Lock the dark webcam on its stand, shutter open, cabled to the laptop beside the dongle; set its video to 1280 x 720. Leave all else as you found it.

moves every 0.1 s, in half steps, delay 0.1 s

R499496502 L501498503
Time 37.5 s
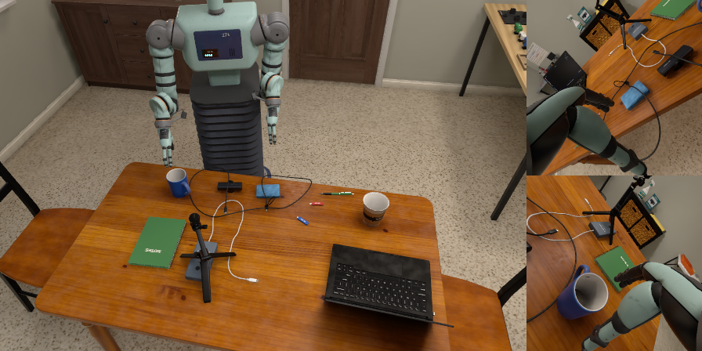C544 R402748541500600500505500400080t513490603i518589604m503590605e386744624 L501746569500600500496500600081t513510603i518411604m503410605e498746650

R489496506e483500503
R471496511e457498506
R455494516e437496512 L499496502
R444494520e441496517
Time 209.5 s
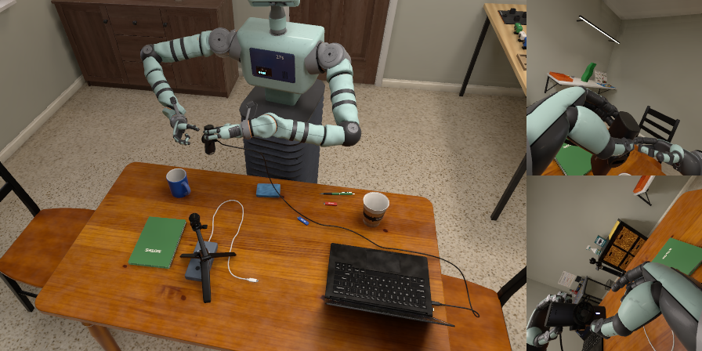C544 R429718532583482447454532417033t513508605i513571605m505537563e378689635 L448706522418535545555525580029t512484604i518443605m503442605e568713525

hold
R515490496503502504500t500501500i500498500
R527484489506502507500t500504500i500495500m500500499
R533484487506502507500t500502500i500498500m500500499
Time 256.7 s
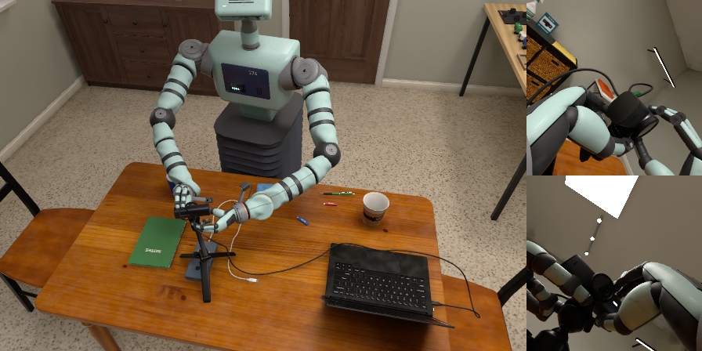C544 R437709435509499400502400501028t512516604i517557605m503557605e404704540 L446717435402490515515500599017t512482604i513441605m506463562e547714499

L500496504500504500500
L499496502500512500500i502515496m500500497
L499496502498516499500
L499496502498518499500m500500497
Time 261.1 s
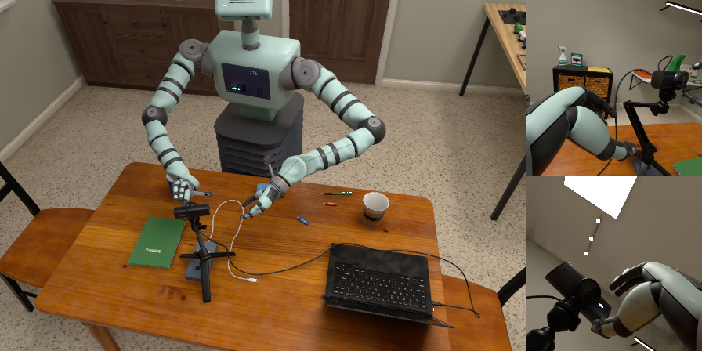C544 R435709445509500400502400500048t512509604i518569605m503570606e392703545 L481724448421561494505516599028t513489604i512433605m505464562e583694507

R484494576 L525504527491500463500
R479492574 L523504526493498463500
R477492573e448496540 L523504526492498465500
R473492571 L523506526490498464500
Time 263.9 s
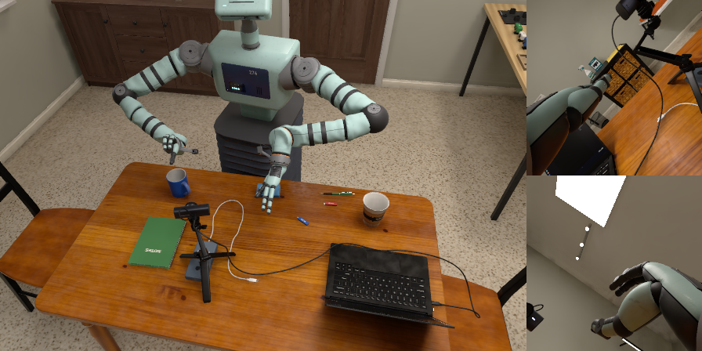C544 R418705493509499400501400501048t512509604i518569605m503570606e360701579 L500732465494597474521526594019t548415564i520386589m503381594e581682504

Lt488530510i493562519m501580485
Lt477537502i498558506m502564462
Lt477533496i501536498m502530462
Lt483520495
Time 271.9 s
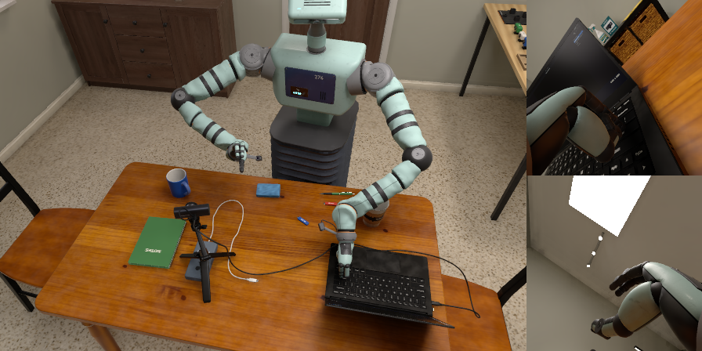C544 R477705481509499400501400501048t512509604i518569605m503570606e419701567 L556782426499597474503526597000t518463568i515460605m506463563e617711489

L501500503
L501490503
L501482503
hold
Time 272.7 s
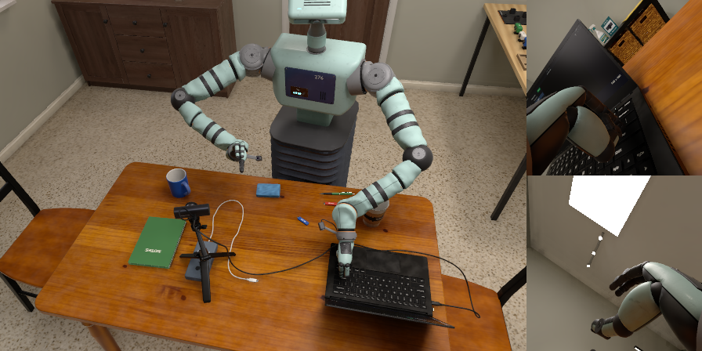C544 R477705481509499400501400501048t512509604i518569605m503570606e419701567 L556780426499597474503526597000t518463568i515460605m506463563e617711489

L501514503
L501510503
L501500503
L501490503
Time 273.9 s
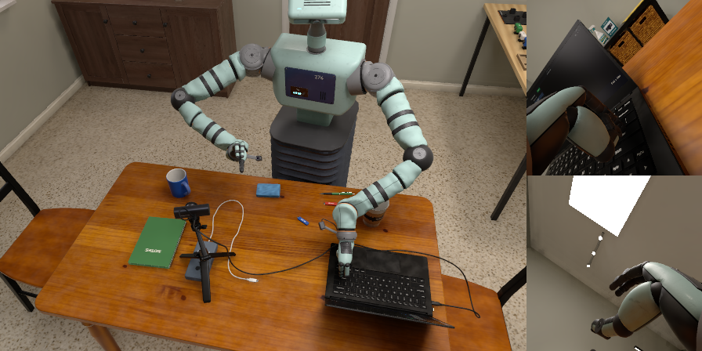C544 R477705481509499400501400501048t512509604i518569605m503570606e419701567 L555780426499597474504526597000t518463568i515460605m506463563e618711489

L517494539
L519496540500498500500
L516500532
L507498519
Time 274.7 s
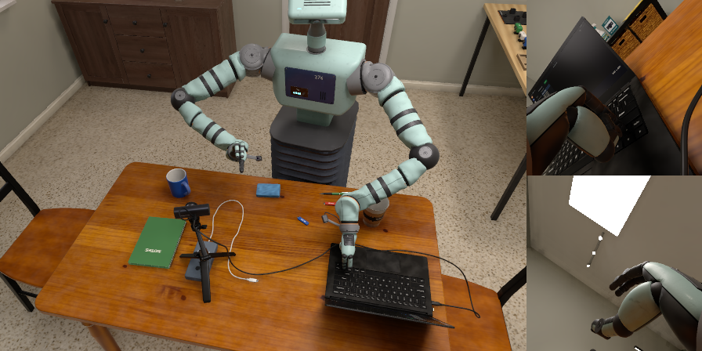C544 R477705481509499400501400501048t512509604i518569605m503570606e419701567 L559783434499597474503526597000t518463568i515460604m506463563e623712491

L499498502
L499490502
L499484502
L501494503
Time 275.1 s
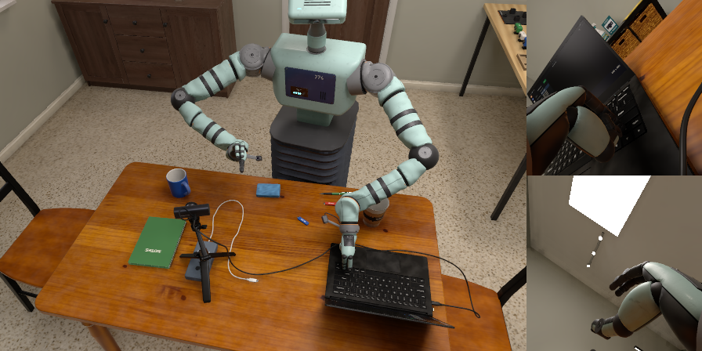C544 R477705481509499400501400501048t512509604i518569605m503570606e419701567 L559781434499597474503526597000t518463568i515460605m506463563e623711491

L501508503
L501508503
hold
L500490500
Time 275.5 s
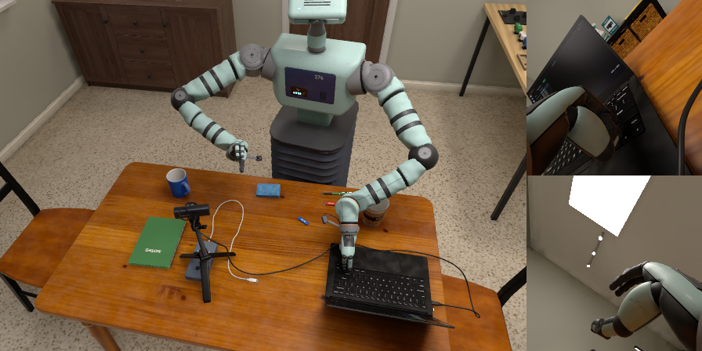C544 R477705481509499400501400501048t512509604i518569605m503570606e419701567 L559783434499597474503526597000t518463568i514460605m506463563e623712492

L500484500e499488493
L499494502
L501508503
L501508503
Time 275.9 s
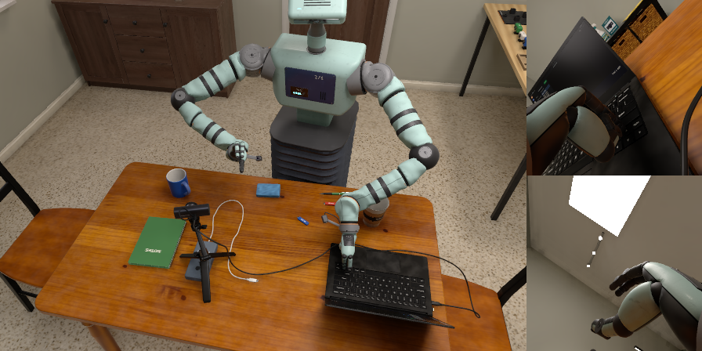C544 R477705481509499400501400501048t512509604i518569605m503570606e419701567 L559782434499597474503526597000t518463568i515460605m506463563e623711491

L501500503
L501490503
L502484501
L500494500
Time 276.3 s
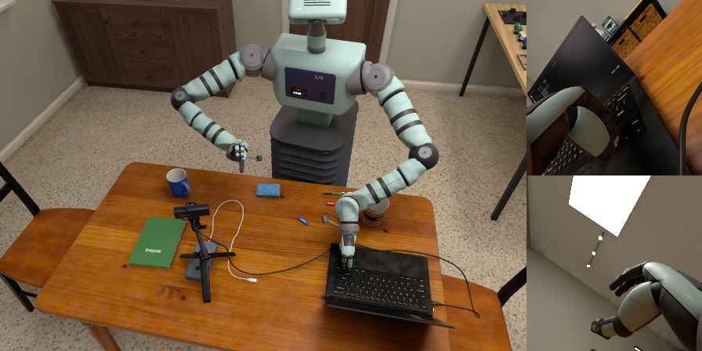C544 R477705481509499400501400501048t512509604i518569605m503570606e419701567 L559781434499597474503526597000t518463568i515460605m506463563e623711491

L499508502
L501508503
hold
L501490503
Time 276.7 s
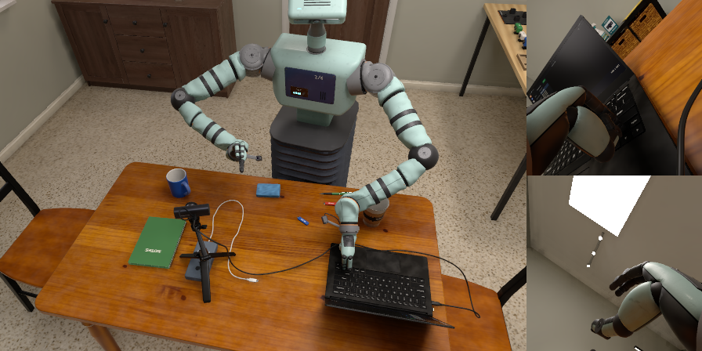C544 R477705481509499400501400501048t512509604i518569605m503570606e419701567 L559783434499597474503526597000t518463568i514460605m506463563e623712491

L502484501
L500494500
L499508502
L501508503
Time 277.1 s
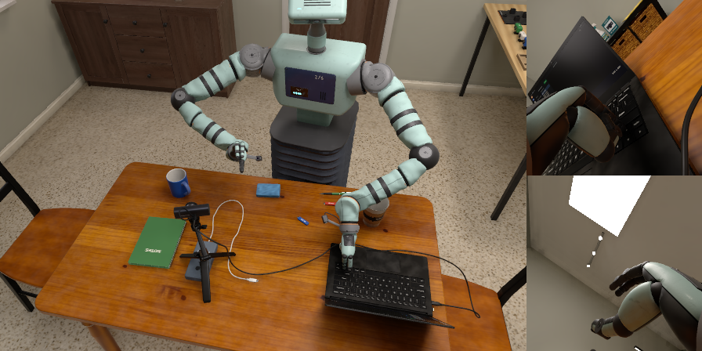C544 R477705481509499400501400501048t512509604i518569605m503570606e419701567 L559782434499597474503526597000t518463568i515460605m506463563e623712491

L501498503
L501490503
L500484500
L500494500
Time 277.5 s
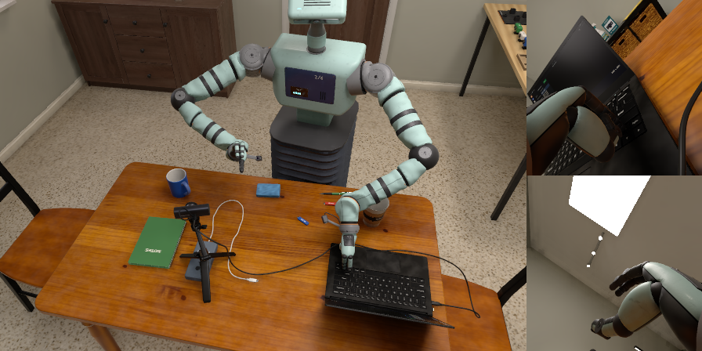C544 R477705481509499400501400501048t512509604i518569605m503570606e419701567 L559781434499597474503526597000t518463568i515460605m506463563e624711491

L501508503
L501508503
hold
L499490502e498492495
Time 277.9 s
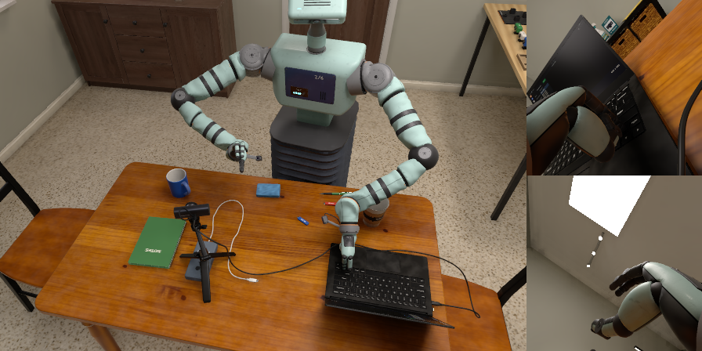C544 R477705481509499400501400501048t512509604i518569605m503570606e419701567 L559783434499597474503526597000t518463568i515460604m506463563e623712492

L499484502e499488493
L500494500
L502508501
L501508503
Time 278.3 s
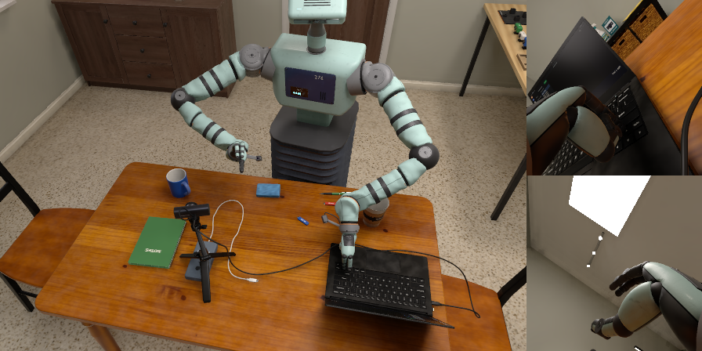C544 R477705481509499400501400501048t512509604i518569605m503570606e419701567 L559782434499597474503526597000t518463568i515460605m506463563e623711491

L501500503
L501490503
L501482503
L501484503
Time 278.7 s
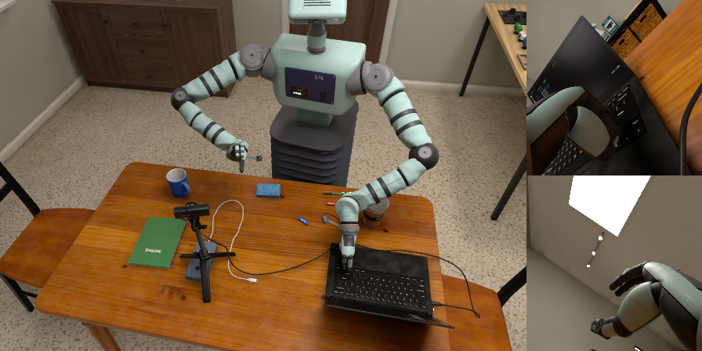C544 R477705481509499400501400501048t512509604i518569605m503570606e419701567 L559781434499597474503526597000t518463568i515460605m506463563e624711491

hold
hold
hold
L491496481
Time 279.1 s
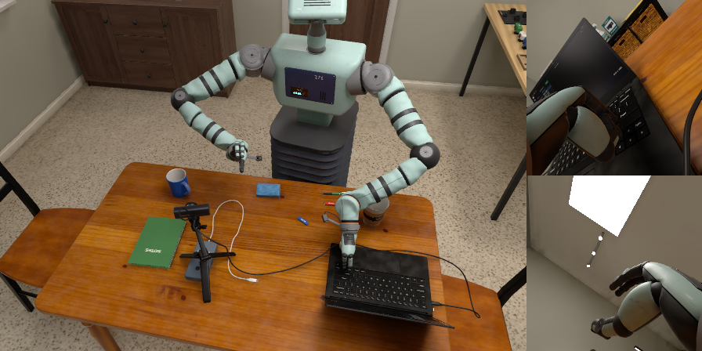C544 R477705481509499400501400501048t512509604i518569605m503570606e419701567 L559780433499597474503526597000t518463568i515460605m506463563e624711491

L483494461
L482496463
L485498471498502499500
L492496485
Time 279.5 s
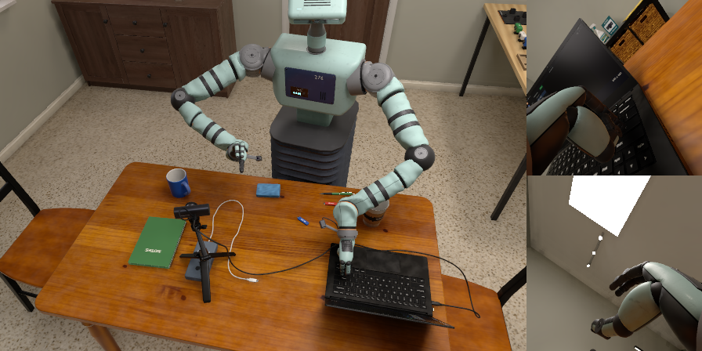C544 R477705481509499400501400501048t512509604i518569605m503570606e419701567 L555781426499597474504526596000t518463568i515460604m506463563e618711489

L499496497
L502506501
L501514503e487504499
hold
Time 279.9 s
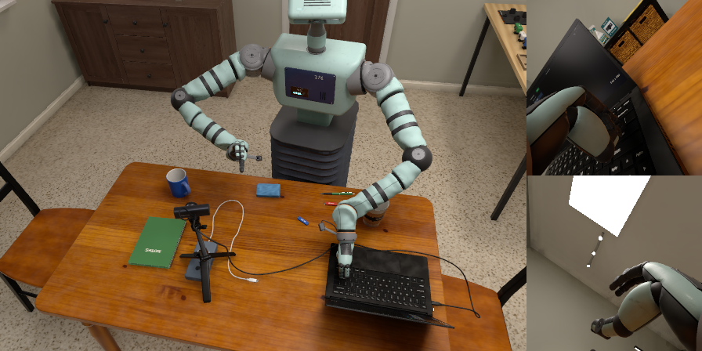C544 R477705481509499400502400501048t512509604i518569605m503570606e419701567 L556782425499596474504526596000t518463568i515460604m506463563e617711489

hold
L501490503
L501482503
L501484503
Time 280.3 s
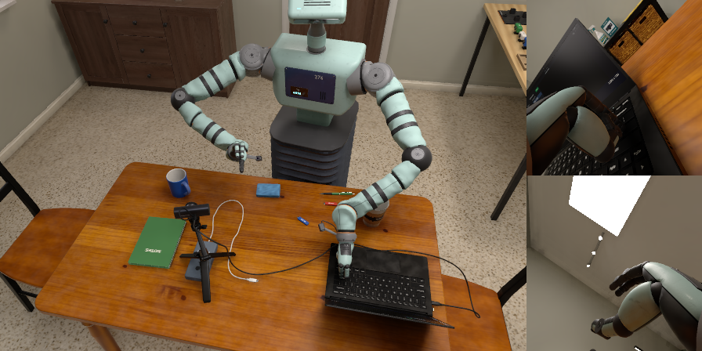C544 R477705481509499400501400501048t512509604i518569605m503570606e419701567 L555781425499596474504526596000t518463568i515460605m506463563e617710489

hold
hold
hold
L508474497500498500500
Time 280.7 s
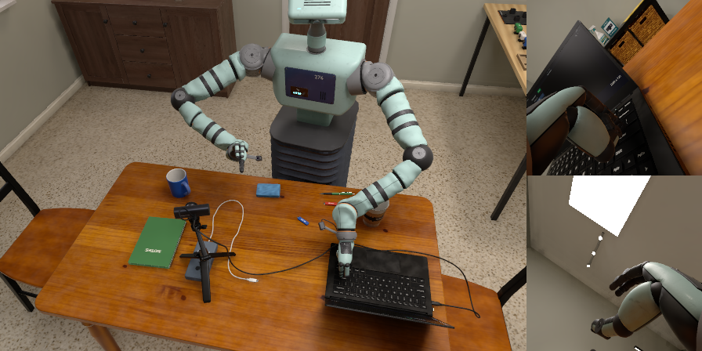C544 R477705481509499400501400501048t512509604i518569605m503570606e419701567 L556780425499597474504526596000t518463568i515460605m506463563e617710488

L521452492
L549464481500496500500
L575484467500492500500
L586494463500490500500e531476504
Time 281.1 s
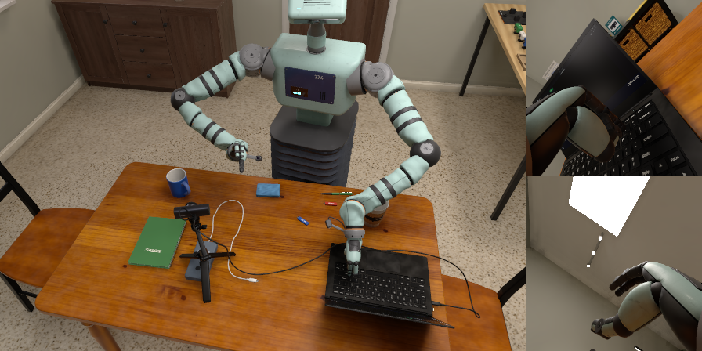C544 R477705481509499400501400501048t512509604i518569605m503570606e419701567 L566774421500596474500526596000t518463568i515460604m506463563e624705489

L589496462500490500500
L589496462500490500500
L588496464500492500500
L589496462500492500500
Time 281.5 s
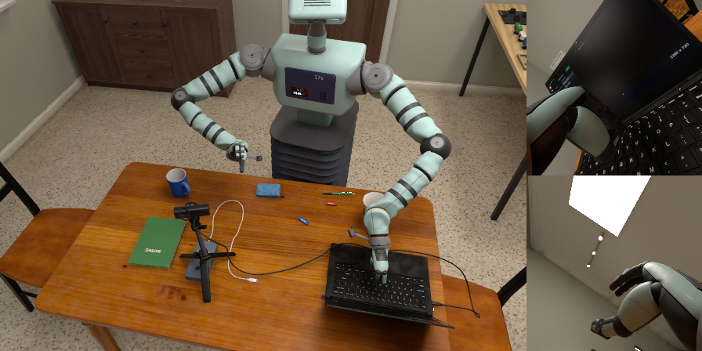C544 R477705481509499400502400501048t512509604i518569605m503570606e419701567 L585774412502597474493526596000t518463568i515460604m506463563e631701491

L589494462500490500500e512486503
L588494464500490500500e508486502
L586494463498492499500e503492499
L580498467498492499500
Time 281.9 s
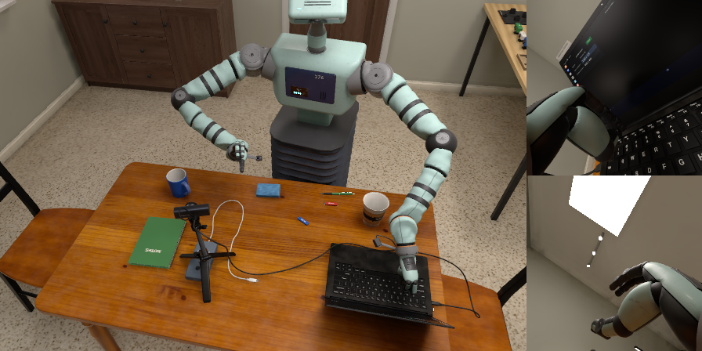C544 R477705481509499400502400501048t512509604i518569605m503570606e419700567 L605774403504597474487526596000t518463568i515460604m506463563e634698491

L569500471500492500500
L541516484
L512526497
L501518503
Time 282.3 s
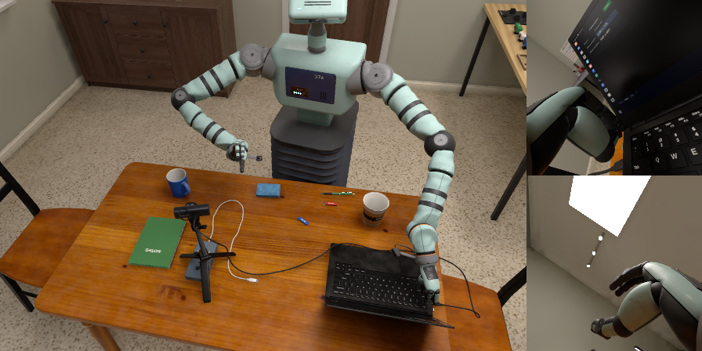C544 R477705481509499400502400501048t512509604i518569605m503570606e419700567 L615778399504597475484525595000t518463568i515460604m506463563e632701491

L499504502
hold
hold
hold
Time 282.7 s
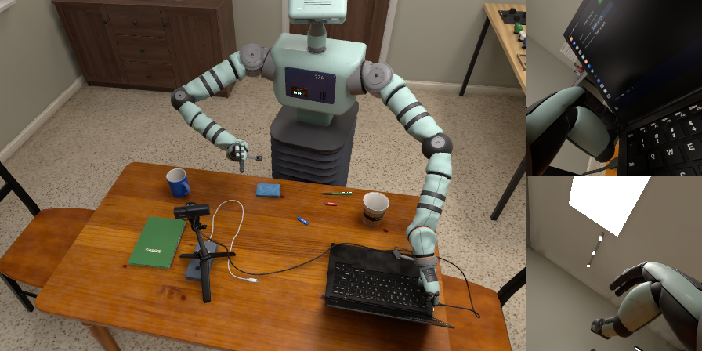C544 R477705481509499400502400501048t512509604i518569605m503570606e419700567 L615779399504597475484526595000t518463568i515460604m506463563e631702491

hold
L498496504
hold
hold
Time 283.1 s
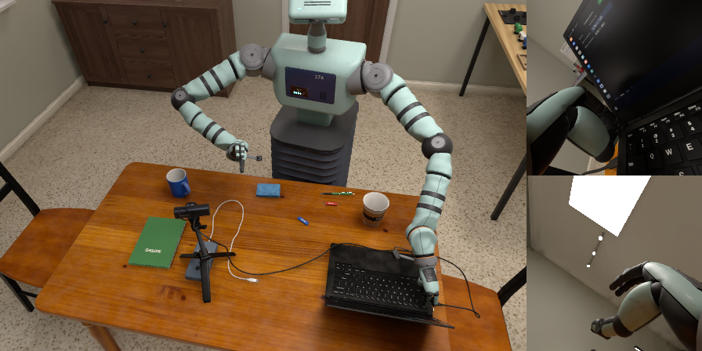C544 R477705481509499400502400501048t512509604i518569605m503570606e419700567 L615779399504597475484526595000t518463568i515460604m506463563e631702491

L498502504500498500500
L497510505
L499514506
L500514504498500499500
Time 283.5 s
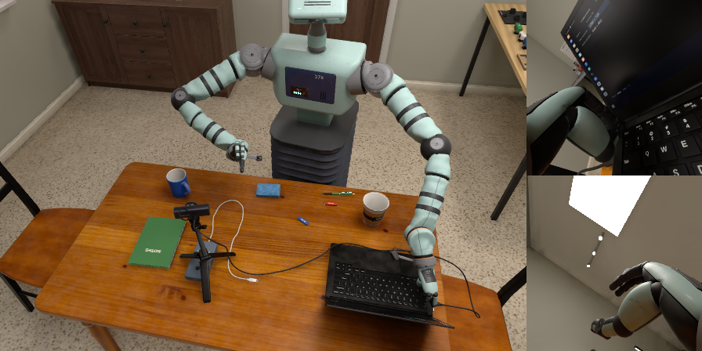C544 R477705481509499400502400501048t512509604i518569605m503570606e419700567 L614781400505597475483525595000t518463568i515460604m506463563e630704491

L499508502
hold
L499488502
L501480503
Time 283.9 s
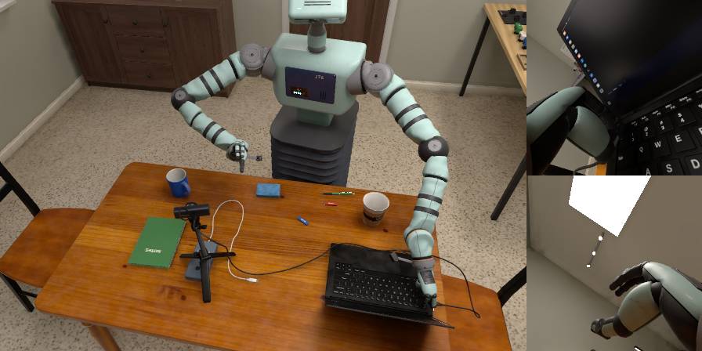C544 R477705481509499400502400501048t512509604i518569605m503570606e419700567 L615782399505597474483526595000t518463568i515460604m506463563e630705491

L498484504
L501490503
L501494503
hold
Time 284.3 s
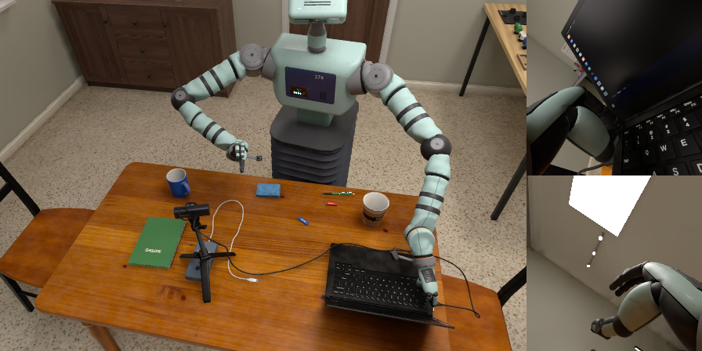C544 R477705481509499400502400501048t512509604i518569605m503570606e419700567 L615780400505597474483526595000t518463568i515460604m506463563e631703492

L499492502
L499470502
L499446506
L499434526e540448508
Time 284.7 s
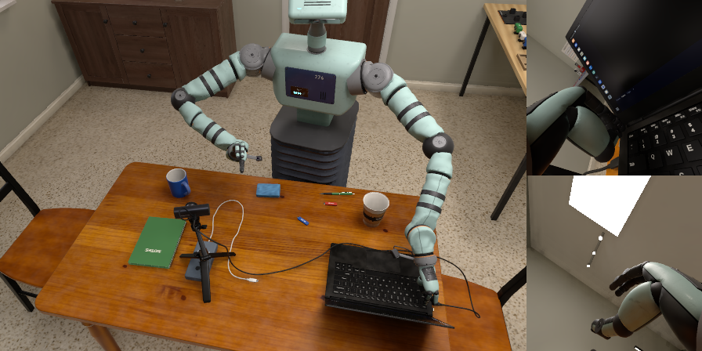C544 R477705481509499400502400501048t512509604i518569605m503570606e419700567 L614775400505596474483526595000t518463568i515460604m506463563e634700492

L499432548e551440518
L502434563
L502436567
L502440567
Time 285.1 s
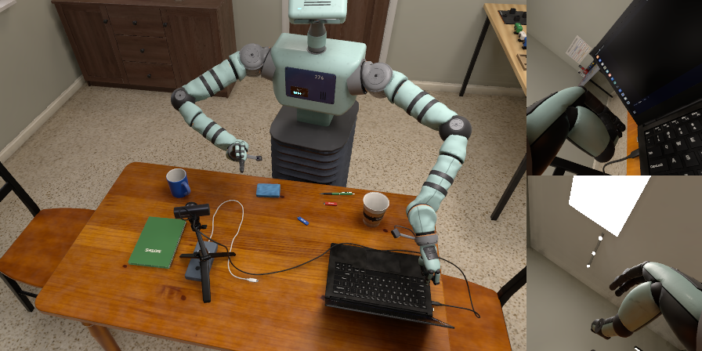C544 R477705481509499400502400501048t512509604i518569605m503570606e419700567 L615761412505596474483527595000t518463568i515460604m506463563e646687498

L502440567
L499440568
L499440568
L500442566
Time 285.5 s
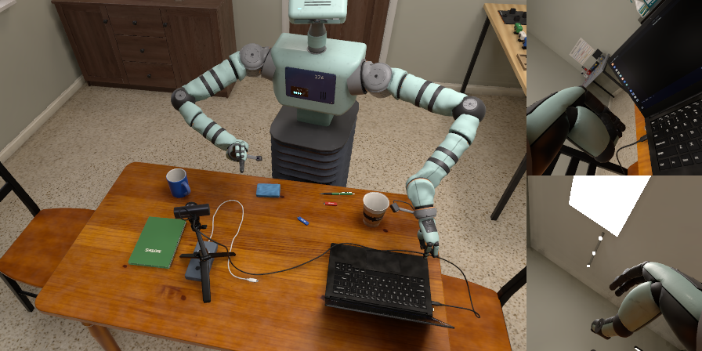C544 R477705481509499400502400501048t512509604i518569605m503570606e419701567 L615748426505596474483527595000t518463568i515460604m506463563e654675506

L502446563
L502454552
L501464540
L499478522
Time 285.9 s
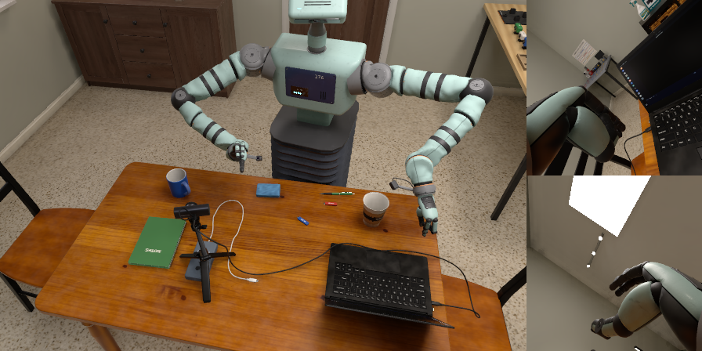C544 R477705481509499400502400501048t512509604i518569605m503570606e419701567 L615738437505596474483527595000t518463568i515460604m506463563e659666514

L498492508
hold
hold
hold
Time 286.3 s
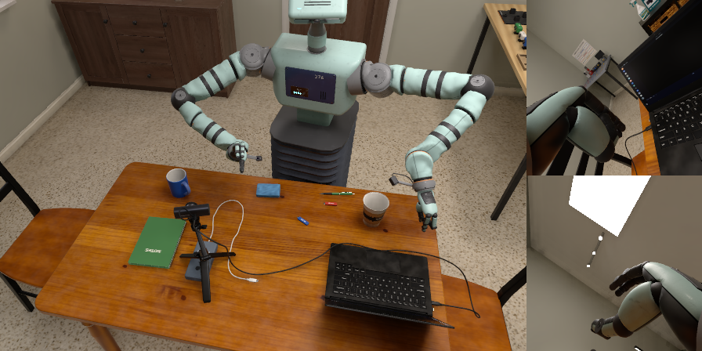C544 R477705481509499400502400501048t512509604i518569605m503570606e419700567 L615738438505597474483526595000t518463568i515460604m506463563e659665514

Lt500500506i499492502
Lt499506523i498476504
Lt496526535i497465502
Lt496541529i499459498
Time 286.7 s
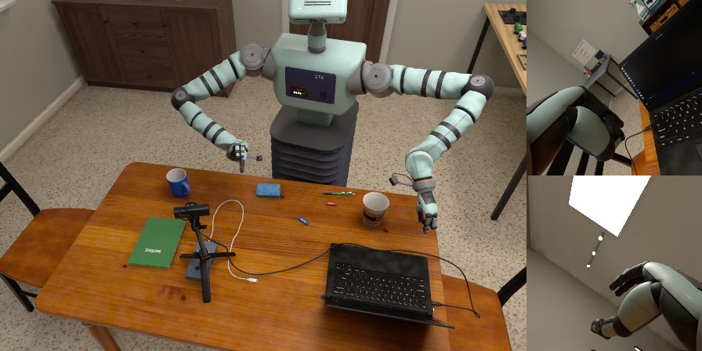C544 R477705481509499400502400501048t512509604i518569605m503570606e419700567 L615738438505597474483526595005t516469590i513440608m506463563e659665514

Lt497541513i501471495
Lt499525501i501482496
Lt499512498
hold
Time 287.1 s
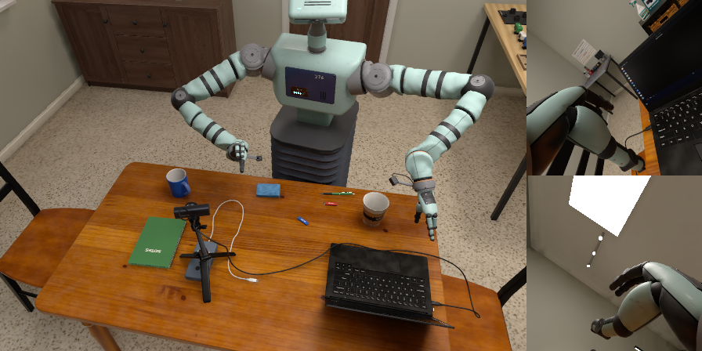C544 R477705481509499400502400501048t512509604i518569605m503570606e419700567 L615738438505597474483526595058t513508604i513412604m506463563e659665514

hold
L476504513504504500500t500493501i500504501
L451512524506506501500t501489497i500509499
L435516529508508502500t500488493i500511496
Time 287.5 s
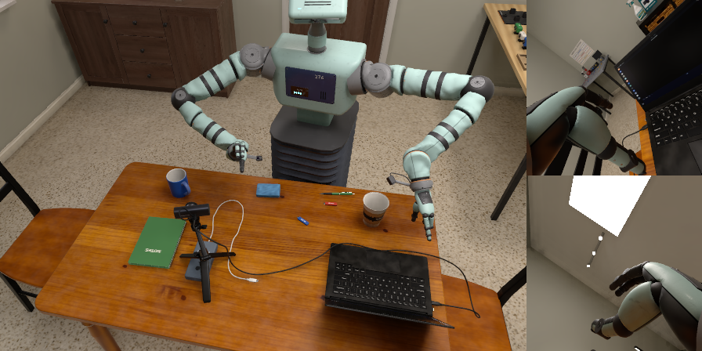C544 R477705481509499400502400501048t512509604i518569605m503570606e419700567 L610739440504597477485524596051t513504604i513416605m506463563e658667512

L427518532511510501500t500488488i500512489
L427520534511512501500t500489489i500511488e476528462
L427520534511512501500t500488493i500510492
L425520533511512501500t501490497i501510497
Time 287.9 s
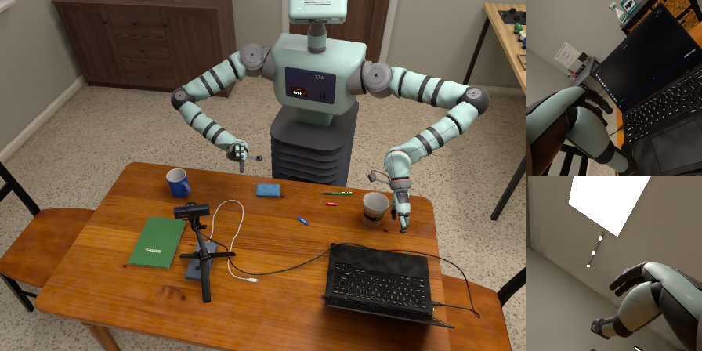C544 R477705481509499400502400501048t512509604i518569605m503570606e419701567 L592745448502599485494515599026t513487591i513433592m506463563e653673505

L427520534511510501500t500498500i500502499
L427520534511510501500t500497499i500504498m500500498
L426522536511512501500i500503499m499500500
L428522537511510501500t500498499
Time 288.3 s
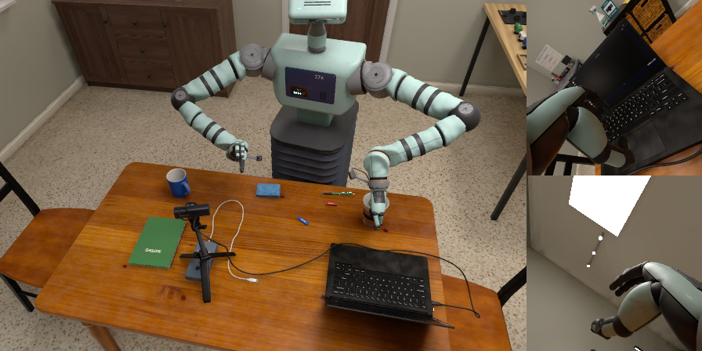C544 R477705481509499400502400501048t512509604i518569605m503570606e419701567 L577750454501600492501508600020t513483591i514438591m505463562e646682497

L429522538511510501500i500500501m500500501e453532464
L437524545508510502500t500499500i500503500m500500499
L448528555506506501500i500501500m501500500
L463532564504504500500t500499500i500502500
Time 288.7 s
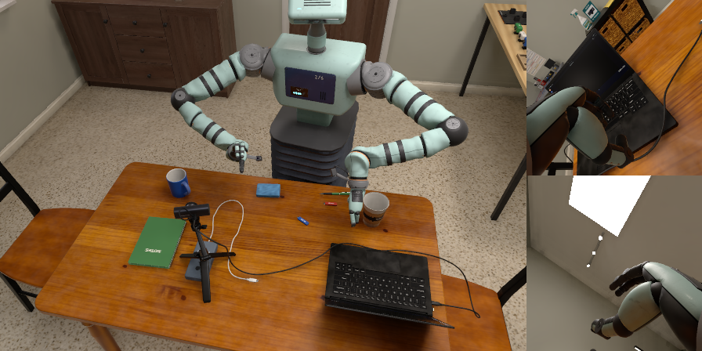C544 R477705481509499400501400501048t512509604i518569605m503570606e419701567 L562757466501600499508501600017t513482590i514440591m505463562e637690491

L475532572i500499500m500500501
L481534577
L484534576
L484534576e474550503
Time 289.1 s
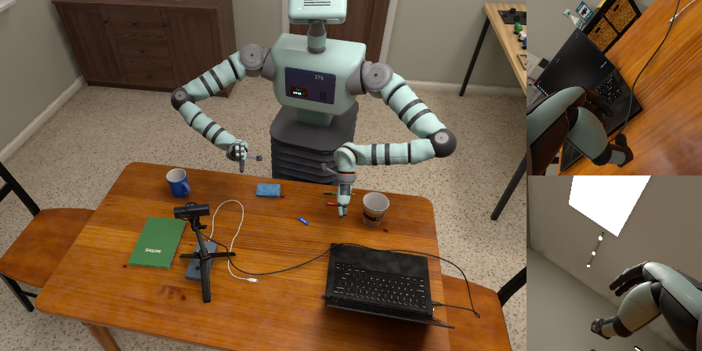C544 R477705481509499400501400501048t512509604i518569605m503570606e419701567 L558765482500600500509500600017t513481590i514440591m505463563e632701491

L484534576502500501500e472552507
L487534575e472560513
L491536575
L502536572e495572539
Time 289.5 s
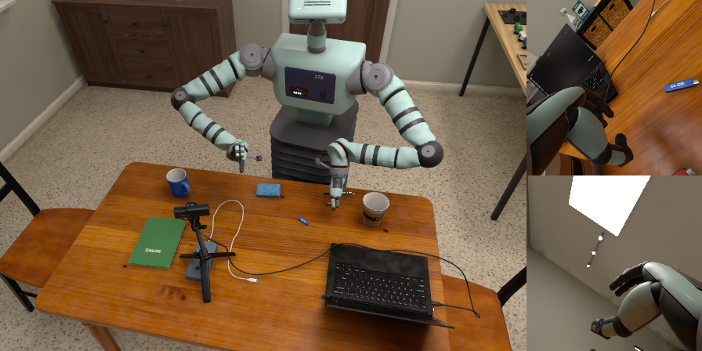C544 R477705481509499400501400501048t512509604i518569605m503570606e419701567 L555772497500600500509500600017t513481590i514439591m505463563e626714494

L512536563e515570558
L516532550e522556557
L515524538e519538544
L510512520e510520525
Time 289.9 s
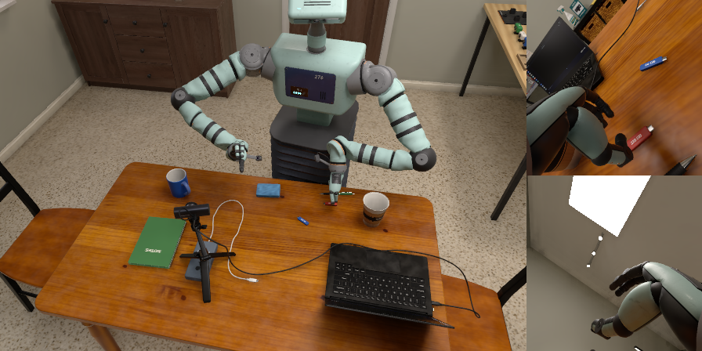C544 R477705481509499400502400501048t512509604i518569605m503570606e419701567 L558780508500600500509500600017t513481590i514439591m505463563e630727505

Le503504508
hold
hold
hold
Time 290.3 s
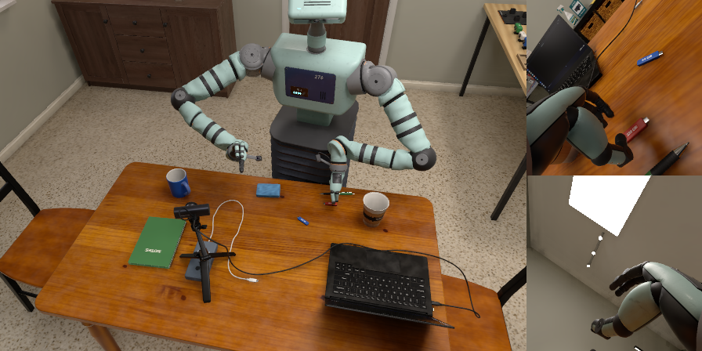C544 R477705481509499400501400501048t512509604i518569605m503570606e419700567 L558780508500600500509500600017t513481590i514439591m505463563e630727507

hold
hold
L502498501
hold
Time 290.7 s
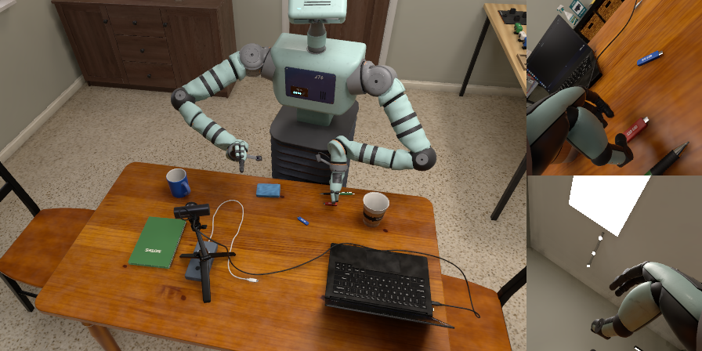C544 R477705481509499400501400501048t512509604i518569605m503570606e419701567 L559780508500600500509500600017t513481590i514439591m505463563e630727507

hold
L499510502500502500500t501499500i500502500
L497520501t500498500m500500499
L497522501498502499500t500498500
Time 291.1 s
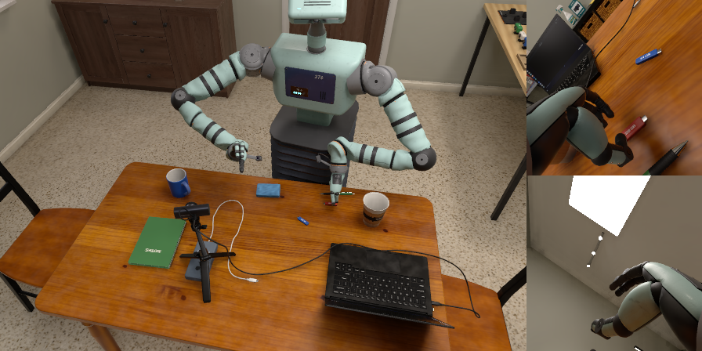C544 R477705481509499400501400501048t512509604i518569605m503570606e419701567 L558783508500600500509500600016t514480590i514441591m505463563e630727506

L497524501498502499500t500498500i500502500
L499522502t501496499i501504499m500500498
L501516503t501500500i500501500m500500501
L501508503e494496493
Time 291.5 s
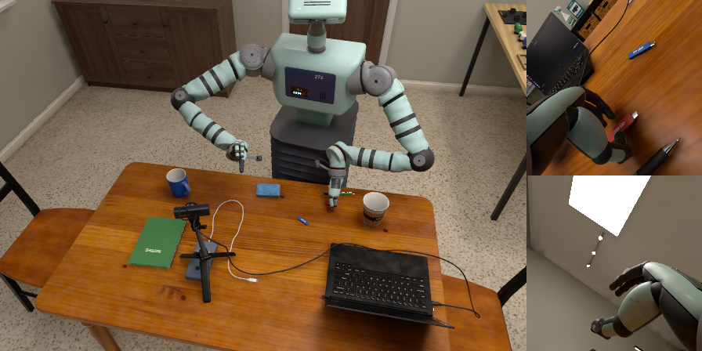C544 R477705481509499400501400501048t512509604i518569605m503570606e419701567 L558788508501600500510500599011t514477590i515444591m505463561e629729507

Lt500502501m500500501e495494491
L500498500
hold
hold
